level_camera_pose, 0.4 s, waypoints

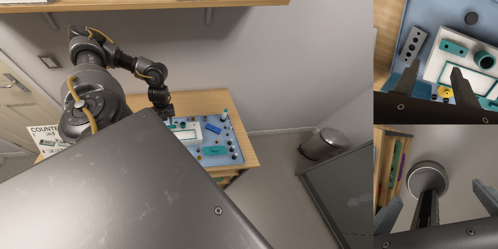R 409 340 -12, 0 100 0, 62 0 -78, 110. L -116 587 435, 0 100 0, 97 0 24, 49. Base. Head 52 54. Camera 733, 0 81 59, 100 0 0
R602585247500600500562500422110 L471647359500600500597500524049 B500500500 E500500

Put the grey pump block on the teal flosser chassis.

L458658357500600500600500496049 E499500
